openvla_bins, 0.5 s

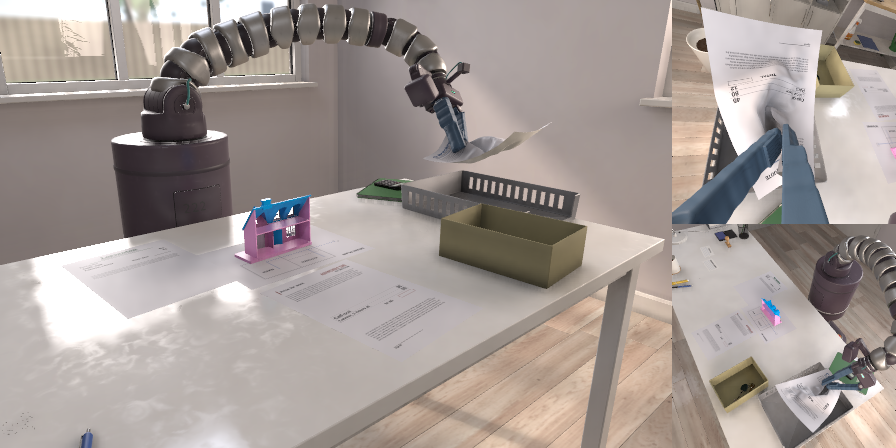R 310 -196 1314, 22 90 -38, -69 -13 -71, 1. Camera 381, 0 -95 -31

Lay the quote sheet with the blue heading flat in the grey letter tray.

128 142 132 130 126 130 1
